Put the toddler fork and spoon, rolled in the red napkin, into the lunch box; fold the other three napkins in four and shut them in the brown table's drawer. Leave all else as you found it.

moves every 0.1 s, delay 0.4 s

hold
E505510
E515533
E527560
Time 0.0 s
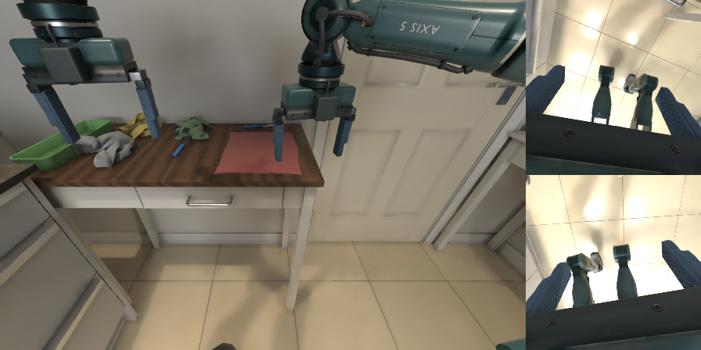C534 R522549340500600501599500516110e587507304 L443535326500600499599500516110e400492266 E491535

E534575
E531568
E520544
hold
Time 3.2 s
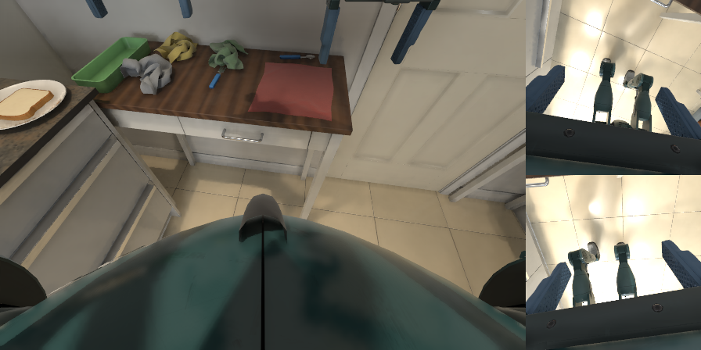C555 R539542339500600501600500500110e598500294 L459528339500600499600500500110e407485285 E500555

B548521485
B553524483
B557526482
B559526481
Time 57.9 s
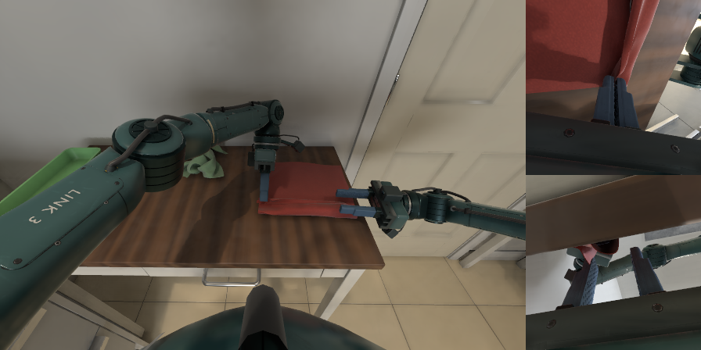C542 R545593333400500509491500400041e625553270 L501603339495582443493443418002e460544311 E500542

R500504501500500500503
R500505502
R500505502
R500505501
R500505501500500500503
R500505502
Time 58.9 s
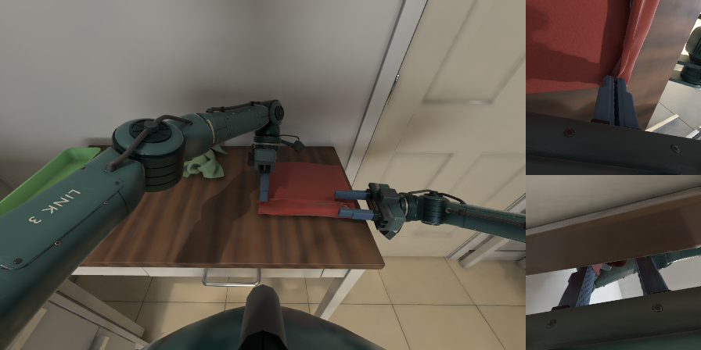C542 R545596334400500509491500400047e624554271 L501603339495582443493443418002e460544311 E500542

R500506500
R500505500
R500505500
R500506500e498500503
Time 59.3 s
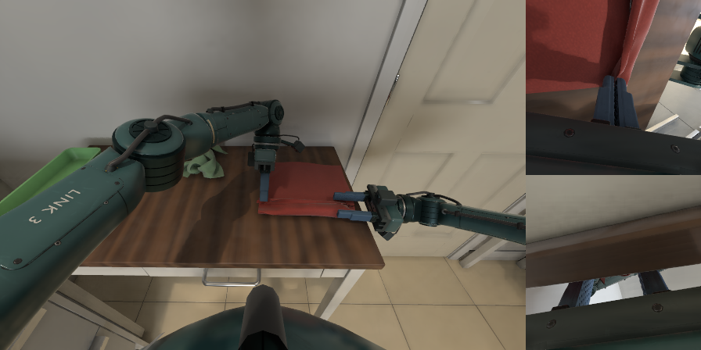C542 R545598335400500509491500400047e623556272 L501603339495582443493443418002e460544311 E500542

R500506500e497501505
R500506500
R500505500
R500500500
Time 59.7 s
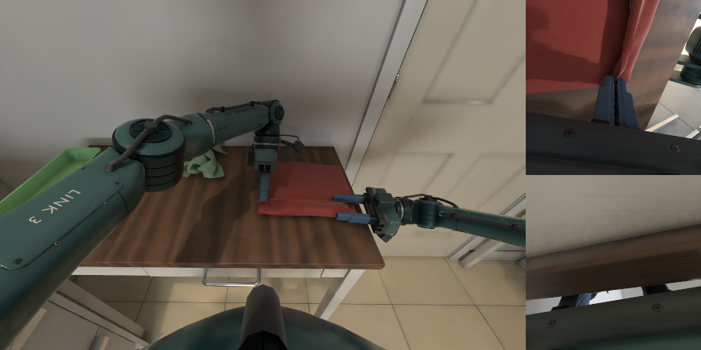C542 R545600335400500509491500400047e623557273 L501603339495582443493443418002e460544311 E500542

hold
hold
hold
hold
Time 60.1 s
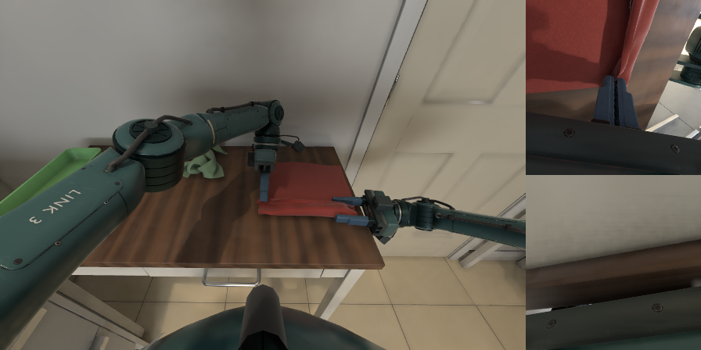C542 R545603335400500509491500400046e622558274 L501603339495582443493443418002e460544311 E500542

hold
R500500500500500500496
hold
R500500499500500500495
hold
R500500498500500500494
hold
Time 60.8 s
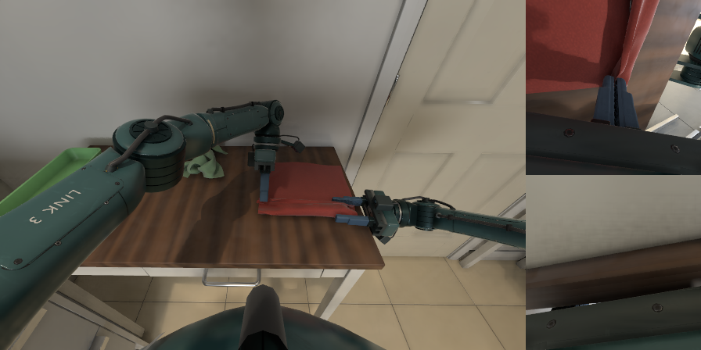C542 R545602335400500509491500400043e622557274 L501603339495582443493443418002e460544311 E500542

R500499498500500500495
R500499498
hold
R500500499
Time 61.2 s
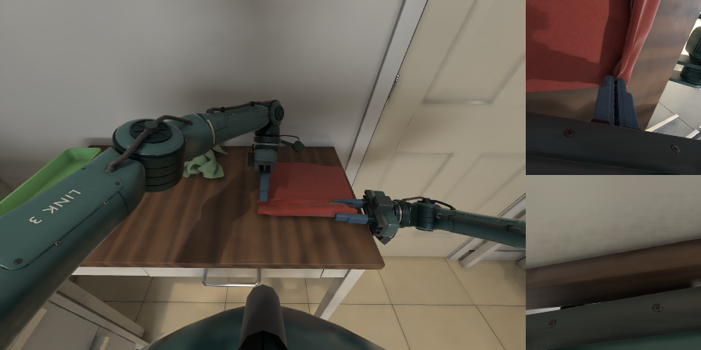C542 R545602334400500509491500400032e622557274 L501603339495582443493443418002e460544311 E500542

R500500499500500500495
hold
hold
hold
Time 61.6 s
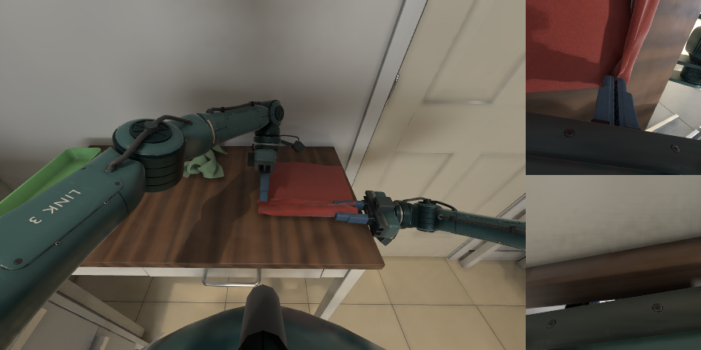C542 R545602334400500509491500400027e622557273 L501603339495582443493443418002e460544311 E500542

R500500500500500500494
hold
R500500500500500500496
hold
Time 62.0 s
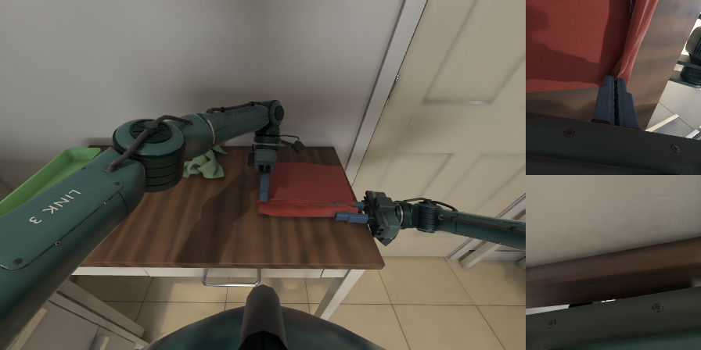C542 R545602333400500509491500400022e623557273 L501603339495582443493443418002e460544311 E500542

R500500500500500500494
hold
hold
hold
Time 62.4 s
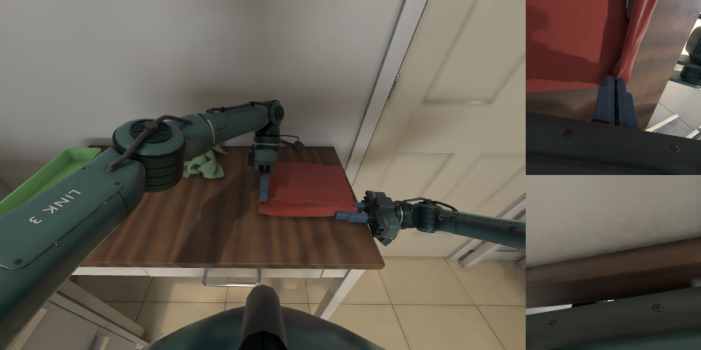C542 R545602333400500509491500400018e623557273 L501603339495582443493443418002e460544311 E500542

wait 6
L500500500500500500510
L500500500500500500506
L500500500500500500503
hold
hold
hold
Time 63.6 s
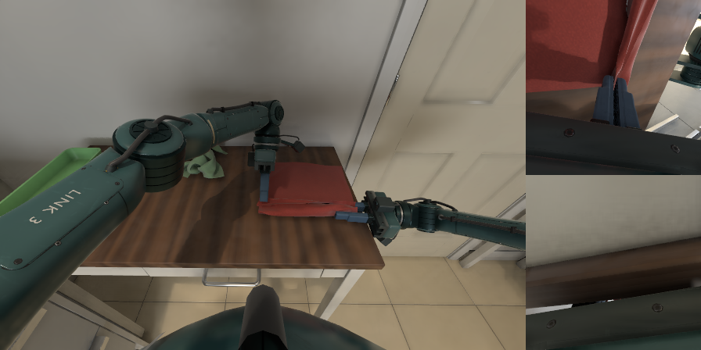C542 R545602333400500509491500400018e623557273 L501603339495582443493443418007e460544311 E500542

L500499500500500500505
hold
L500499501501500500500
L500496504504500500500
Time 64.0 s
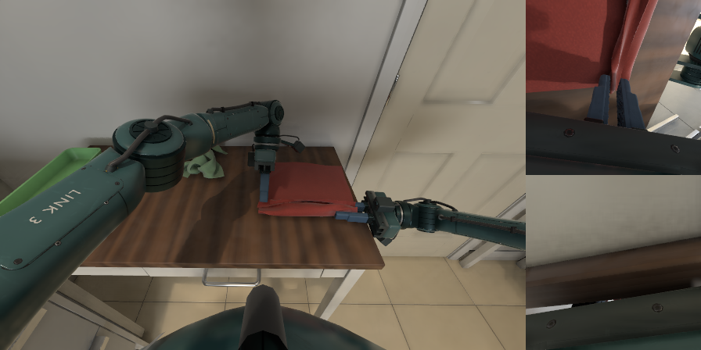C542 R545602333400500509491500400018e623557273 L501603339495582443493443418010e460544311 E500542

L500492507506500499500
L500489508508500499500
L500487508509500499513
L501485504512501499500
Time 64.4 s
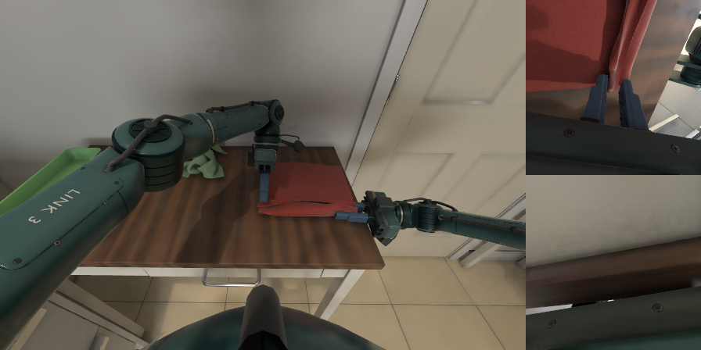C542 R545602333400500509491500400018e623557273 L501603339495582443493443418015e460543311 E500542

L501483500514500499521
L501481496515500499500
L502480495516500498513e474470497
L503480494516500498500e477469494
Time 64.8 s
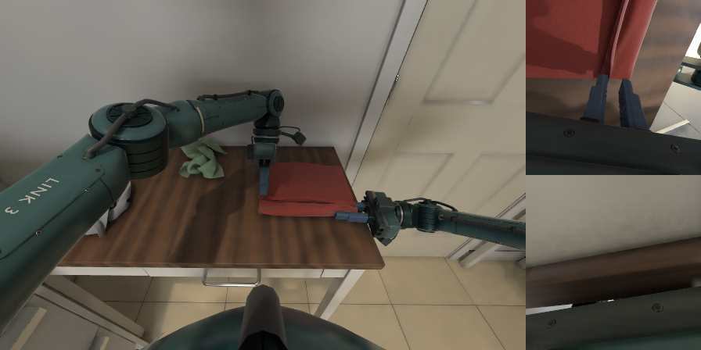C542 R545602333400500509491500400018e623557273 L501598343496588453492453412018e455538312 E500542

L502481494515500498512
L502484496515500498500
L502488498514500499500
L501494499508500499500
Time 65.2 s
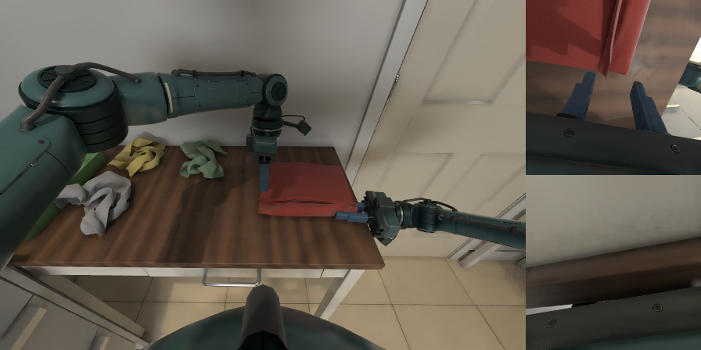C542 R545602333400500509491500400018e623557273 L502590342497597475491475404048e443526312 E500542

hold
hold
hold
hold
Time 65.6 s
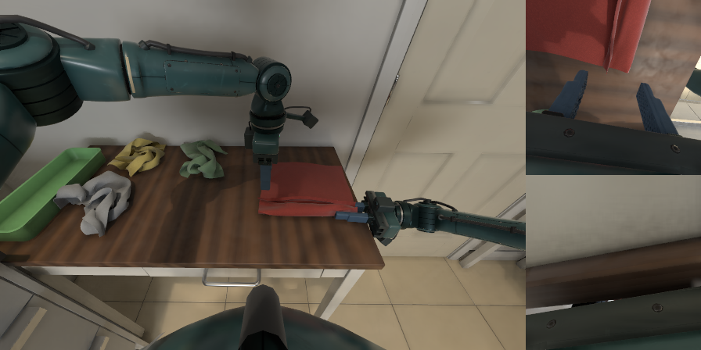C542 R545602333400500509491500400018e623557273 L503583340500600498491498400060e436516309 E500542

R500499500497500500500
R500498500492500500500
R500498500489500501500
R500498501487500501500
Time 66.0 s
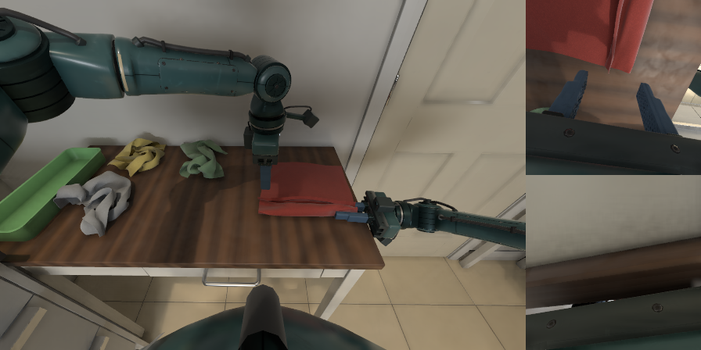C542 R545602333400500509491500400018e623557273 L503583340501600500491500400060e435515309 E500542

R500498501484500500500
R500497501483500500500
R500497501482500501500
R500497501482500501500
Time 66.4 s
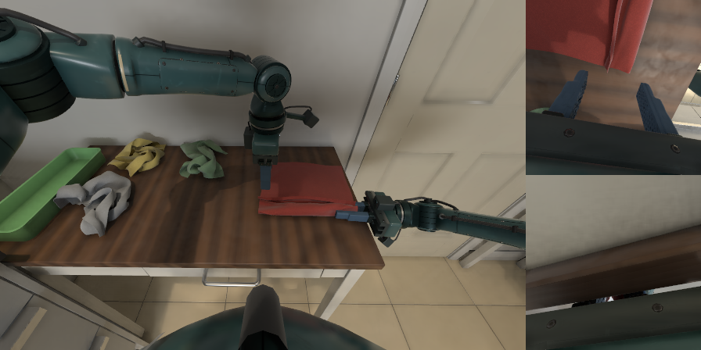C542 R545602333400501509491490401018e623556273 L503583340501600500491500400060e435515309 E500542

R500497501482501500500e500492503
R500497501482501500500
R500497501482501501500
R500498501482501501500
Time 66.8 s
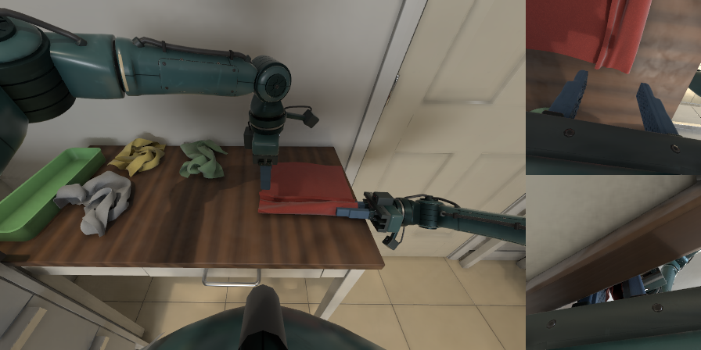C542 R545600334400502509491465407018e623555273 L503583340501600500491500400060e435515309 E500542

R500498501482501501500
R500498501482501501500
R500498500482501501500
R500498500482500501500
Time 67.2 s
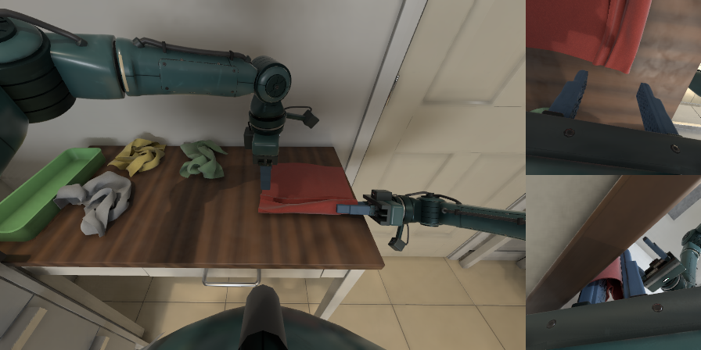C542 R545600334400504509490441420018e623552274 L503583340501600500491500400060e435515309 E500542

R500499501482501502500
R500500502482501502500e498496504
R500500501482501502500
R500499501482501501500
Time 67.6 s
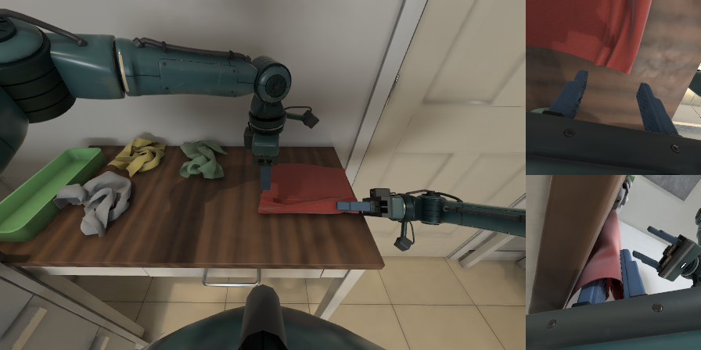C542 R545599335401505509490421440018e623551274 L503583340500600500491500400060e435515309 E500542

R501500501482501501500
R500500501482501502500
R500500501482501502500
R500500501482501502500
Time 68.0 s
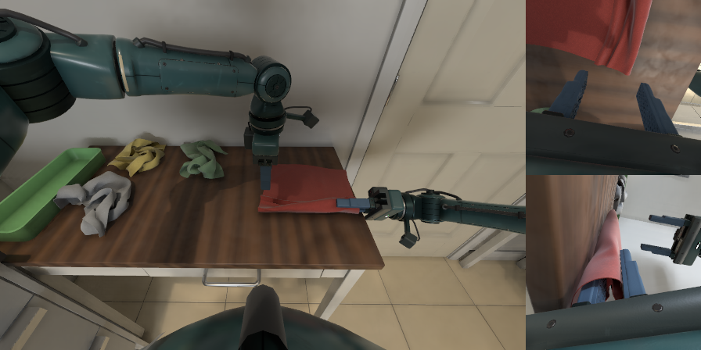C542 R545598335401505509492407464018e622549276 L503583340501600500491500400060e435515309 E500542

R500500501482501502500
R500500501482501501500
R500500500482501501500
R500500500482501502500
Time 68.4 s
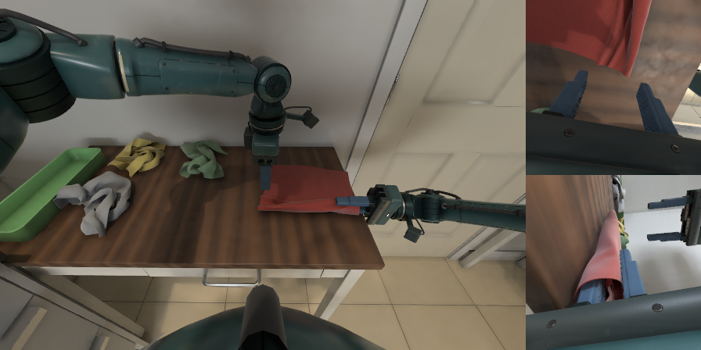C542 R545599335401505509494401491018e622548277 L503583340501600500491500400060e435515309 E500542

R500500501482501502500e500503500
R500500501482501502500
R500500501482501501500
R500499501482501501500 L500499500
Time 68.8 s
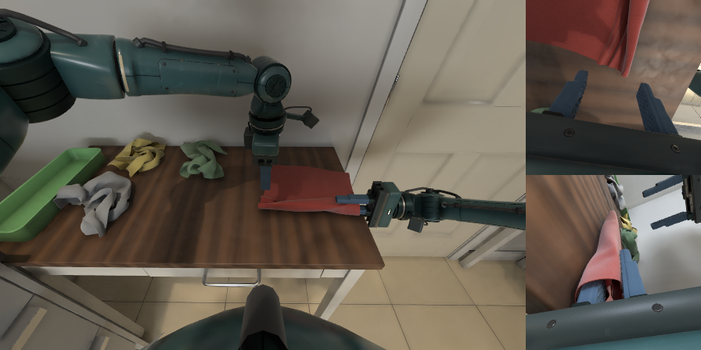C542 R545598336401505509496402519018e622548278 L503583340501600500491500400060e435515309 E500542

R500500501482501502500
R500500501483501502500e500503499
R500500501483501502500
R501500501482501502500
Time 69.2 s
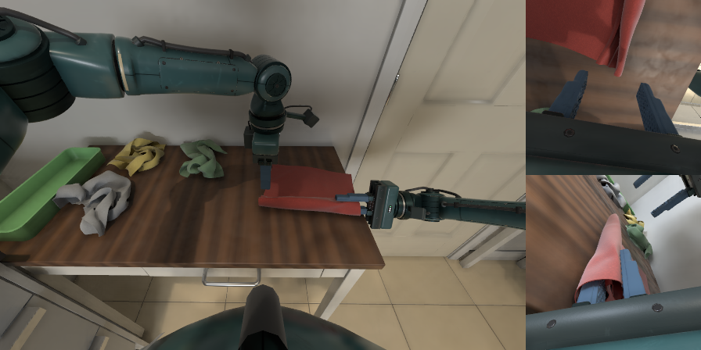C542 R545598336401505509499411545018e621547278 L503583340500600500491500400060e435515309 E500542

R500500501482501502500
R500499501482501501500
R500500501482501501500e501501498
R500500501482501502500
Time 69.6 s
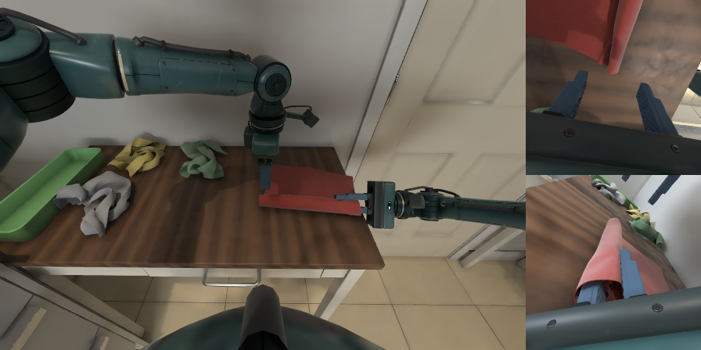C542 R545598337401505509502426567018e621548278 L503583340501600500491500400060e435515309 E500542

R501501501482501502500
R500500501483501502500
R500499500490500501500
hold
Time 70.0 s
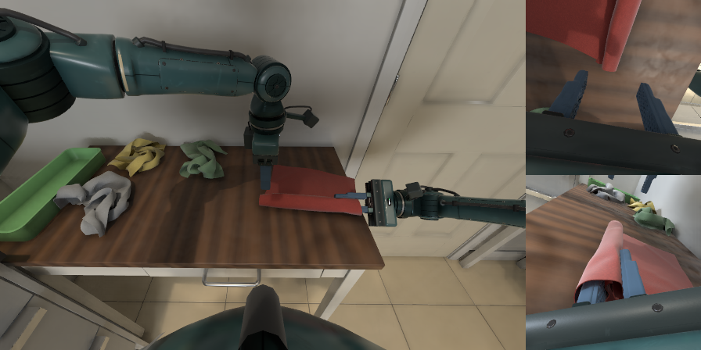C542 R545598337401505509505448585018e621548278 L503583340501600500491500400060e435515309 E500542

R500500500500500500500
hold
hold
R500500501494501500500
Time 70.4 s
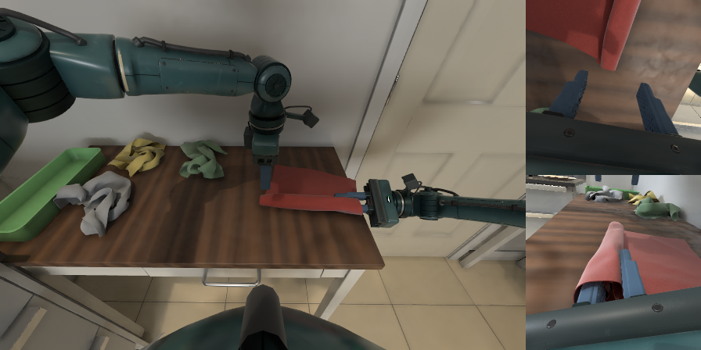C542 R545598337401505509507469595018e621547279 L503583340501600500491500400060e435515309 E500542

R501501503487502501500e501503498
R501501504484503502500
R502501504483504502500
R501499504482504502500
R501500504482503502500
